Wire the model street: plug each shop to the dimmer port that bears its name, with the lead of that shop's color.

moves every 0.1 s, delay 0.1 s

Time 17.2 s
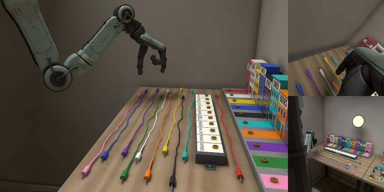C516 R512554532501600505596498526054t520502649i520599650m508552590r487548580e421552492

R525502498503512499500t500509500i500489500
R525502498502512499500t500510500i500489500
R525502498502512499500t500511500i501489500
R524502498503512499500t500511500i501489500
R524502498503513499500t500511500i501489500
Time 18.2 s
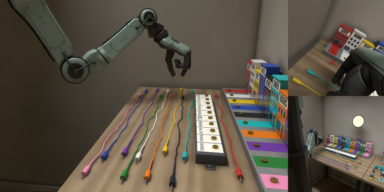C516 R540556529506599513598496479010t519532649i521570650m508552590r487548580e436546497

R523503498503512499500t500505499i501494499
R524503498502512499500t502518494i504481493m500500497r500501497
R525503498502512499500t500502500i500501500m500501500r500501500
R525502498502512499500t500503500i499500500m500500501
R525503498502513499500t499498501i498504501m500500497r500500498
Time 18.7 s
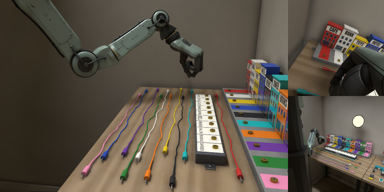C516 R554558528511598516590497457000t520545648i523563649m508553588r487549579e444540500

R526504498503512499500t500499501i499504501m500500501r500499501
R527505498503512499500m500500501
R528506498502512499500r500500502
R527507498502511499500
R522511498502508499500
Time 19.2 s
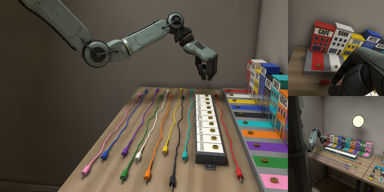C516 R569561527515597518578499437000t520543649i522568650m508552589r487548580e455532504

R517515499501505499500
R516517499500504499500
R514517499500503499500
R508510500
R502503500501501500500
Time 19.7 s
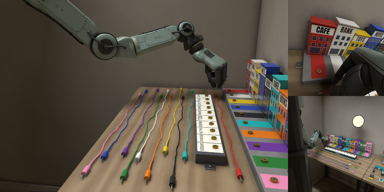C516 R579569526518597518572500430000t520543649i522568650m508552589r487549580e463525505

hold
R500500500500500500500
R500500500
R500501500
R500507501
R500514501499500499500
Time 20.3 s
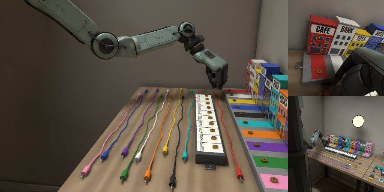C516 R579569526518597519571500430000t520543649i522568650m508552589r487549580e463525505

R500516501
R500515500500500500500
R500511500
R498508501
R490504506
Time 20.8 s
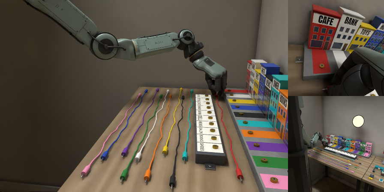C516 R579577526518597518571500430000t520543649i522568650m508552589r487549580e463525505

R482503511
R477503515
R476502516
R484499510
R495493503
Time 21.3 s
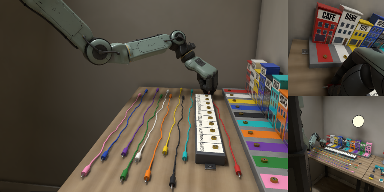C516 R570577532519597518571499430000t520543649i521569650m508552589r487549580e455531507

R500483501
R500475500
R499482500
hold
hold
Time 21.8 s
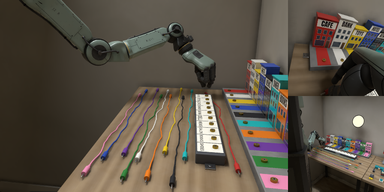C516 R569569533519597518571499430000t520543649i522569650m508552589r487549580e455531508

hold
R500492500t500499500i500502500
R501482499t500495500i500505500
R503473496499497501500t500493500i499507500
R508469491498495501500
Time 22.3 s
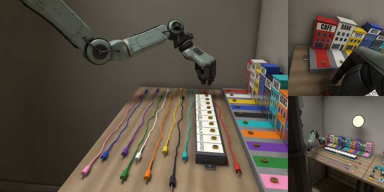C516 R569566533519597518571499430000t520542649i522570650m508553589r487549580e456530508

R517473481497493502500
R523481472497492502500
R516490480498494501500
hold
hold
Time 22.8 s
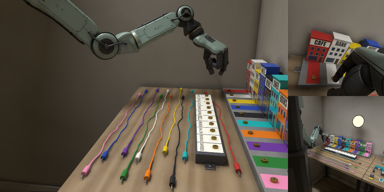C516 R576554523514598516579499439008t520536649i521575650m508553590r487549580e464524504

hold
hold
hold
Rt500499500i500503500
R500500500t500488502i499515502
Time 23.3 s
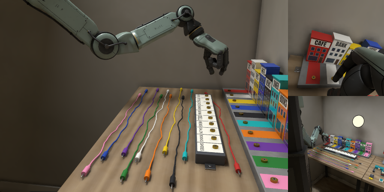C516 R576554523514598515579498439008t520536649i521575650m508553590r487549580e464525504

Rt499471502i498532502
Rt500459500i499541499
Rt500463497i500534496
hold
hold
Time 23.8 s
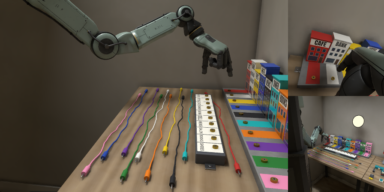C516 R576554523514598515579498439070t519497650i519619650m508553590r487549580e464525504

hold
hold
R499504500501499500500t500507501i500496501
R498508500501497500500t500511501i500493501
R497509500501497500500t500513501i500491501
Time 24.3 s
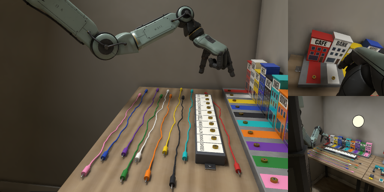C516 R576555523514598516580499440076t519492648i520621650m508553590r487549580e463525504

R497509501501497499500t500511500i500493499
R497509501501496499500t500510500i500496499
R497509500501496500500t500509499i500498498
R498507500501496500500t500510494i499496499
R498506500501495499500t501511486i500493499
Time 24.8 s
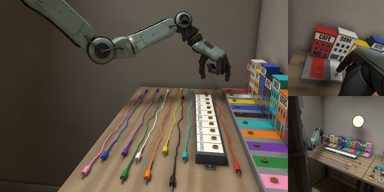C516 R575560524513597519584499446052t519509648i520609650m508553590r487549580e460528501

R498505500502493499500t502510484i500490495
R499504500502493499500t502506488i501490490
R499504499502493499500t501506492i501490485
R499504500502493499500t501508496i502491485
R499504500502493499500t500510498i502491491
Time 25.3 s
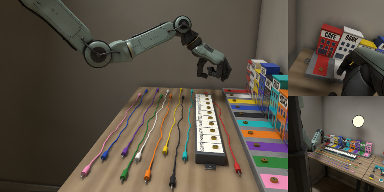C516 R574563524512596523590499457030t522524630i521592637m508553590r487549580e458531498

R499504500502493499500t500509499i501491496
R499505500503493500500t500505500i501490500
R499504500503493500500i501495500
R499504499502493499500t501499500i501495500
R499504499502493499500t500499500i500496500
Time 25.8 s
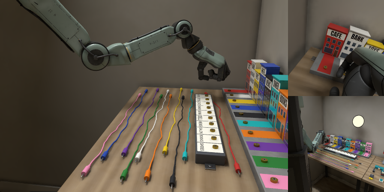C516 R573565524509595529595500470014t522533629i523580631m508553589r487549580e456533495

R499503500502492499500t500501500i500497500
R499504500502493499500t500504500
R499505500502493499500t500504499i501495498m500500499r500500499
R499504500502493499500t500501500i500499500m500500501r500499500
R498505500502493500500i500499500m500500501r500499500
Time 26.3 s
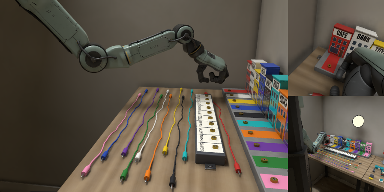C516 R573567524507594533599498484008t522536628i524575630m508552589r487549579e455534492

R498505500502493500500t500500501i500502500m500500501r500500501
R499505500502493499500t500501500i500501500
R499505500502494499500
R498508500502495500500
R498510500501497500500
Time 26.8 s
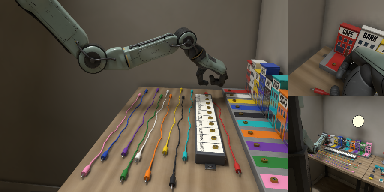C516 R572570525503593537600498497009t522536629i524576630m508552590r487548580e456535489

R498510500501498499500
R498510500501497499500r500500499
R498511500501497500500
R499509500501498500500
R499505501
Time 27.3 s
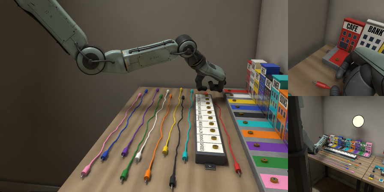C516 R571576525502592539600497502009t522536629i524576630m508552590r487548580e455535488

R499502500500499500500
R500500500
hold
R500500502
R500503509
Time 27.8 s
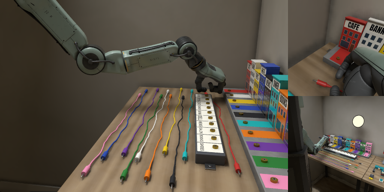C516 R570577525501592539600497503009t522536629i524576630m508552590r487548579e455535488

R500507516500499500500
R500510516
R500512511499499499500
R499512505
R499511502500500500500
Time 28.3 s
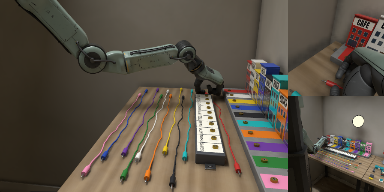C516 R571582531501592539600497505009t522536629i524576630m508552590r487548579e455535490

R500507501
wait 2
Rt499503500i500497500
Rt499504500i500495500
hold
Rt500503501i501495500
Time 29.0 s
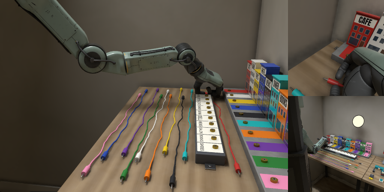C516 R570583532501592539600497505006t523538628i524574631m508552590r487548579e455535490

Ri501495500
Ri501495500
Rt499503500i500495500
Rt499500500i500499499
Rt500503498i501496497m500500497r500500498
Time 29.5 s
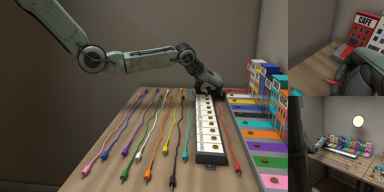C516 R570583532501592539600497505000t523541629i525567631m508552590r487548579e455535490

Rt500507497i501494496m500499496r500500496
R499498500i501493496
R499490500t500508497i501492496m500500496r500500496
R499478498496499499500t501507497i501493497m500500496r500500497
R498467496487499497500t501504499i501496499m500500496r500500497
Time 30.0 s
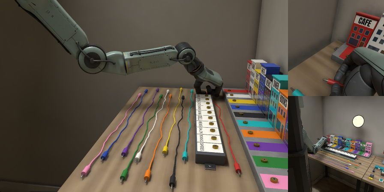C516 R570582532501592539600497505000t522542628i525566630m508552586r487548575e455535490

R496462492480499496500t501505498i501495498m500500496r500501497
R494464486476499496500t501506497i501494497m500500496r500501497
R492469481474499496500t501507497i501493496m500500496r500501497
R490475477474499496500t501508497m500500497r500501497
R489481475474499495500i502492496m500501498
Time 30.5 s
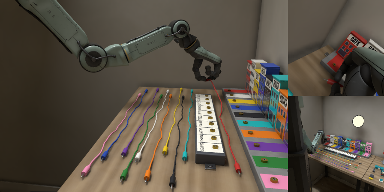C516 R568564524507600503599492509000t523542628i525566631m508552579r487549570e454535496

R488485474474498495500t501509496i502491495m500501498r500501498
R488488472474498496500m500502499r500502499
R487491472474499496500
R487493471474499495500
R487495470473499495500
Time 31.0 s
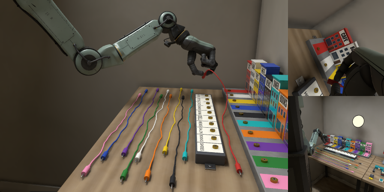C516 R561555507516589457598489516000t523542628i525566631m508554576r486552567e447539498

R487497469473499496500
R486500468474499496500
R489507468474499495500
R495516468474499495500
R505523475479499496500
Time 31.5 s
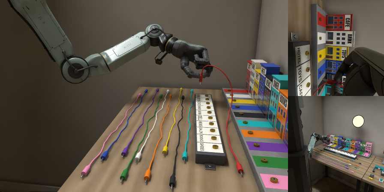C516 R555553489524557421597491523000t523542628i525566631m508554576r486552567e435546496

R516527485489500498500
R517522493496500499500
R509511497
hold
Rt501508497i501492496m500500499
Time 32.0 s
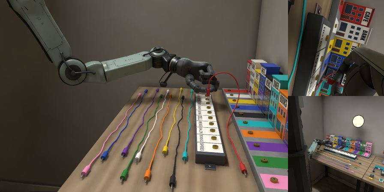C516 R560563480526538411596492525000t523542628i525566631m508554576r486552567e434546494

Rt501505498i501495497
Rt500504499i500496498
Rm500500501
Rr500499501
Rt501504498
